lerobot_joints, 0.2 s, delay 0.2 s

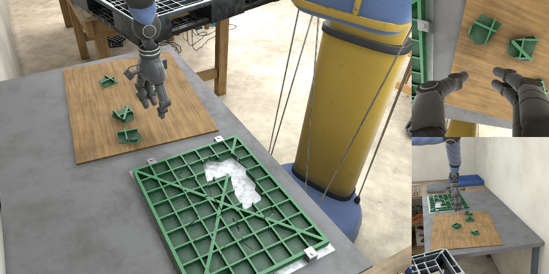R joints 100 48 -129 114 -58 -6 -107, 650 -315 88, 1 1 -100, -20 -98 -1, 50, tips 0 -37 177, 15 35 178, -15 36 178. Torso joints 873. Base. Camera 1216 430 754, -55 -52 -65, -68 73 0
{"j1.pos": 100.2, "j2.pos": 47.5, "j3.pos": -129.1, "j4.pos": 113.7, "j5.pos": -57.9, "j6.pos": -6.3, "j7.pos": -106.6, "grip.pos": 33, "thumb_x.pos": 0.0, "thumb_y.pos": -36.8, "thumb_z.pos": 176.5, "index_x.pos": 15.2, "index_y.pos": 35.5, "index_z.pos": 178.0, "middle_x.pos": -15.2, "middle_y.pos": 35.6, "middle_z.pos": 178.4, "t1.pos": 873.2, "forward.pos": 0.0, "left.pos": 0.0, "turn_left.pos": 0.0}

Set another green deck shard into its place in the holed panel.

{"j1.pos": 95.5, "j2.pos": 59.5, "j3.pos": -121.1, "j4.pos": 111.9, "j5.pos": -64.1, "j6.pos": -7.5, "j7.pos": -89.3, "grip.pos": 33, "thumb_x.pos": 0.0, "thumb_y.pos": -36.7, "thumb_z.pos": 177.1, "index_x.pos": 15.2, "index_y.pos": 35.9, "index_z.pos": 178.5, "middle_x.pos": -15.2, "middle_y.pos": 35.5, "middle_z.pos": 178.4, "t1.pos": 870.6, "forward.pos": 0.0, "left.pos": 0.0, "turn_left.pos": 0.0}
